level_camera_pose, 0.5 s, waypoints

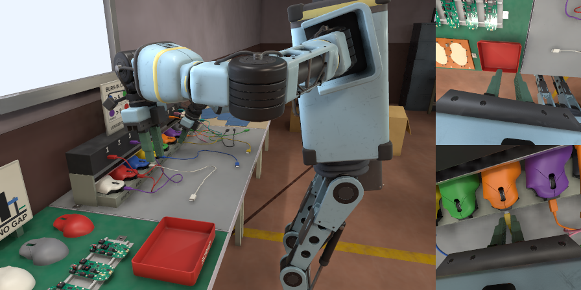R -173 471 1344, -41 91 11, 26 0 97, 12. L -156 279 695, 13 99 -6, 41 0 91, 28. Base. Camera 526, 0 35 94, 100 1 0
R457618586459591511526500597012 L461570424513599494541500591028 B500500500

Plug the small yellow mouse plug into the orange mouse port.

R454618587459591511526500597000
